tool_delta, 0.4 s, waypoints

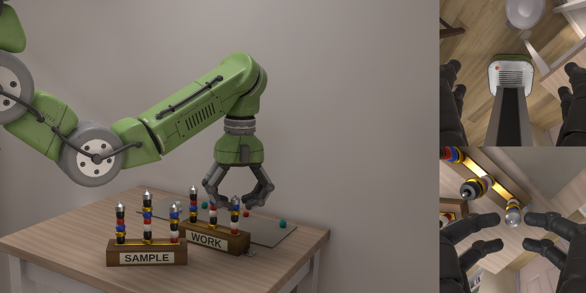R 42 336 902, 0 100 0, 98 0 20, 26, tips 19 -21 131, 18 21 130, -18 20 130, -18 -20 130. L -562 266 1033, 0 100 0, 98 0 18, 126, tips 18 74 147, 18 -74 147, -18 -74 147, -18 74 147. Base. Camera 1253, 1 23 97, 100 -3 0

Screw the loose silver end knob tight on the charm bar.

R507514500500500402499t500500500i500500500m500501500r500500500 L500500500 B500500500
